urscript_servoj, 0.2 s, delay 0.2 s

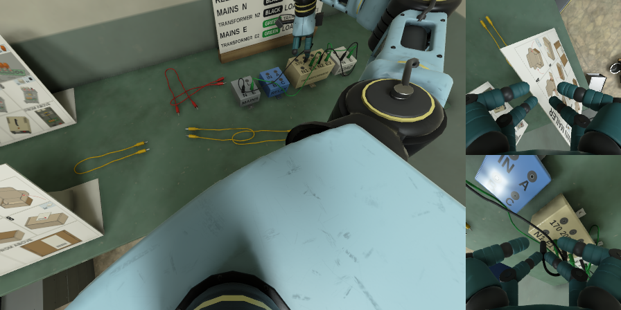R joints 78 79 -86 68 80 -96 47, 384 -616 136, -27 -14 -95, 53 -85 -3, 33, tips 19 -24 109, 19 24 109, -19 9 129, -19 -9 129. L joints 97 64 -74 97 97 -112 -12, 460 330 328, 0 0 -100, -67 74 0, 32, tips 19 24 109, 19 -24 109, -19 -17 131, -19 17 131. Torso joints 767. Base. Head -40 68. Camera 98 -38 592, 29 -24 -93, -64 -76 0
servoj([1.3650, 1.3719, -1.5057, 1.1808, 1.3958, -1.6677, 0.8169]) # right
rq_move(181) # right
set_thumb([0.019, -0.024, 0.109]) # right
set_index([0.019, 0.024, 0.109]) # right
set_middle([-0.019, 0.009, 0.129]) # right
set_ring([-0.019, -0.009, 0.129]) # right
servoj([1.7005, 1.1159, -1.2901, 1.7001, 1.6896, -1.9563, -0.2161]) # left
rq_move(182) # left
set_thumb([0.019, 0.024, 0.109]) # left
set_index([0.019, -0.024, 0.109]) # left
set_middle([-0.019, -0.017, 0.131]) # left
set_ring([-0.019, 0.017, 0.131]) # left
set_torso([0.767])
set_base([0.000, 0.000, 0.0000])
set_head([-0.6999, 1.1802])

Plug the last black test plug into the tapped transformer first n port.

servoj([1.4008, 1.3577, -1.5598, 1.1467, 1.3944, -1.6466, 0.7974]) # right
set_middle([-0.019, -0.007, 0.121]) # right
set_ring([-0.019, 0.007, 0.121]) # right
servoj([1.7016, 1.1142, -1.2900, 1.6978, 1.6903, -1.9585, -0.2161]) # left
set_middle([-0.019, -0.016, 0.131]) # left
set_base([0.000, 0.000, 0.0003])
